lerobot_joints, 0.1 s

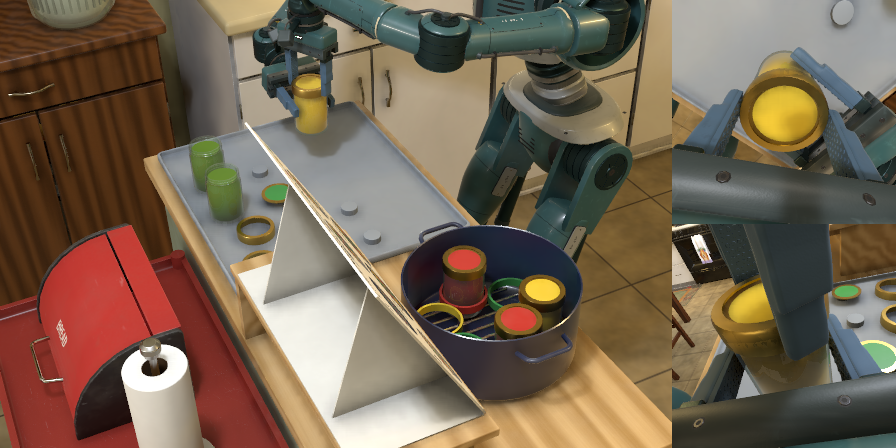R joints 69 45 -84 85 -21 51 -95, 498 -51 145, -4 98 -20, 100 5 2, 66. L joints 96 0 -84 66 -88 97 -86, 497 -58 190, 2 0 -100, 46 -89 1, 70. Torso joints 431. Base. Camera 1122 1552 1141, -30 -74 -60, -91 41 -5
{"right_j1.pos": 69.0, "right_j2.pos": 44.5, "right_j3.pos": -84.0, "right_j4.pos": 84.7, "right_j5.pos": -20.5, "right_j6.pos": 50.7, "right_j7.pos": -95.0, "right_grip.pos": 60, "left_j1.pos": 95.6, "left_j2.pos": -0.4, "left_j3.pos": -84.3, "left_j4.pos": 66.2, "left_j5.pos": -88.3, "left_j6.pos": 97.2, "left_j7.pos": -85.5, "left_grip.pos": 64, "t1.pos": 430.6, "forward.pos": 0.0, "left.pos": 0.0, "turn_left.pos": 0.0}

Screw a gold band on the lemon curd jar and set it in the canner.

{"right_j1.pos": 71.0, "right_j2.pos": 37.3, "right_j3.pos": -83.9, "right_j4.pos": 71.7, "right_j5.pos": -20.5, "right_j6.pos": 67.5, "right_j7.pos": -96.7, "right_grip.pos": 50, "left_j1.pos": 95.3, "left_j2.pos": 0.0, "left_j3.pos": -83.9, "left_j4.pos": 66.7, "left_j5.pos": -88.1, "left_j6.pos": 97.4, "left_j7.pos": -114.9, "left_grip.pos": 53, "t1.pos": 430.7, "forward.pos": 0.0, "left.pos": 0.1, "turn_left.pos": 0.0}
